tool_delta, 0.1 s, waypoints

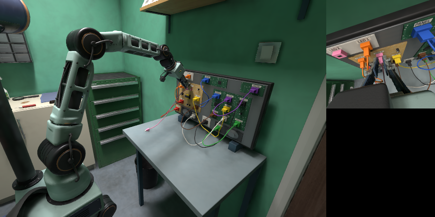R 151 208 900, 58 68 44, 59 2 -81, 18. Base. Camera 488, 1 37 93, 100 -2 0

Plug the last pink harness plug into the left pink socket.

R500500500500500500506 B500500500
